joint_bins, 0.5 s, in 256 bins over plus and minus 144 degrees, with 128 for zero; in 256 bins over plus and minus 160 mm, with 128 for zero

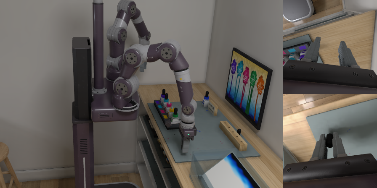R joints 31 15 46 101 0 17 -28, 328 -349 47, 0 0 -100, 5 100 0, 18. L joints 45 -3 23 121 0 39 -72, 257 386 205, 0 0 -100, 45 89 0, 46. Torso joints 699. Base. Camera -152 -1610 898, 18 90 -40, 98 -18 4

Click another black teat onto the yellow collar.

120 116 123 136 129 137 135 1 128 128 128 128 128 128 128 126 128 128 128 128
